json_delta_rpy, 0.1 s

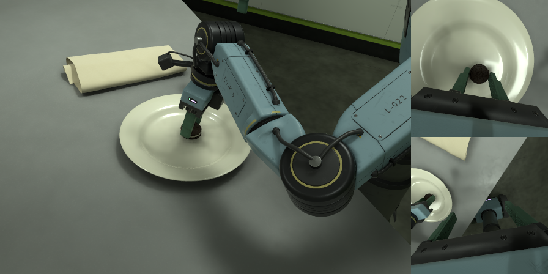R 421 21 225, 0 0 -100, 0 -100 0, 110. L 441 274 31, 19 1 -98, 0 -100 -1, 43. Camera 210 873 557, 24 -72 -66, -92 -38 8

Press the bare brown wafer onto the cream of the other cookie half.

{"left": {"position": {"x": -0.7, "y": -0.5, "z": -2.3}, "grip": 0.32}}
